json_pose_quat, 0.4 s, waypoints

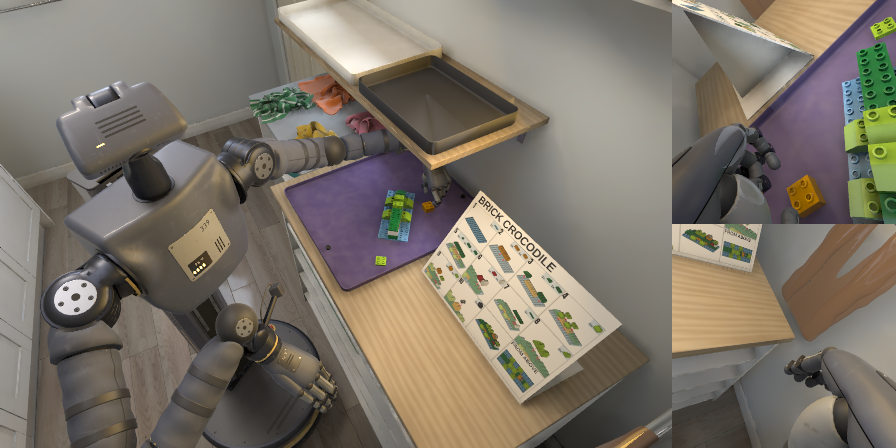R 419 -75 172, 0 0 -100, 99 15 0, 96, tips 15 -12 123, 21 106 124, 4 106 125, -13 107 122, -28 104 102. L 395 653 49, 0 0 -100, -74 67 0, 25, tips 16 -19 106, 16 -75 108, 6 -44 74, -10 -40 66, -21 -39 59. Base. Camera 676 -266 976, -40 54 -74, 85 53 -7
{"right": {"position": [0.419, -0.075, 0.172], "rotation": [0.001, 0.653, 0.758, -0.001], "gripper": 0.096, "thumb": [0.015, -0.012, 0.123], "index": [0.021, 0.106, 0.124], "middle": [0.004, 0.106, 0.125], "ring": [-0.013, 0.107, 0.122], "little": [-0.028, 0.104, 0.102]}, "left": {"position": [0.395, 0.653, 0.049], "rotation": [0.001, 0.406, -0.914, -0.001], "gripper": 0.025, "thumb": [0.016, -0.019, 0.106], "index": [0.016, -0.075, 0.108], "middle": [0.006, -0.044, 0.074], "ring": [-0.010, -0.040, 0.066], "little": [-0.021, -0.039, 0.059]}, "base": [0.000, 0.000, 0.000]}

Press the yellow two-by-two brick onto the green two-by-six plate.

{"left": {"position": [0.394, 0.654, 0.027], "rotation": [0.000, 0.408, -0.913, -0.001], "gripper": 0.026, "index": [0.016, -0.076, 0.108]}}
